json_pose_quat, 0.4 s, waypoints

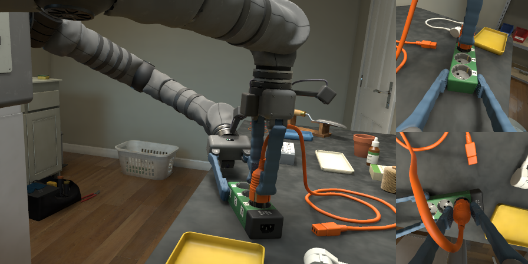R 594 78 82, 0 0 -100, 35 -94 0, 34. L 559 168 24, 31 -86 -41, -94 -34 0, 54. Camera 578 -484 284, -17 96 -21, 98 19 6
{"right": {"position": [0.594, 0.078, 0.082], "rotation": [0.000, 0.984, 0.177, -0.001], "gripper": 0.034}, "left": {"position": [0.559, 0.168, 0.024], "rotation": [0.313, 0.687, -0.482, 0.445], "gripper": 0.054}}

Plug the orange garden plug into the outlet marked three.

{"right": {"position": [0.594, 0.078, 0.064], "rotation": [0.000, 0.984, 0.177, 0.000], "gripper": 0.001}, "left": {"rotation": [0.313, 0.687, -0.482, 0.444], "gripper": 0.044}}
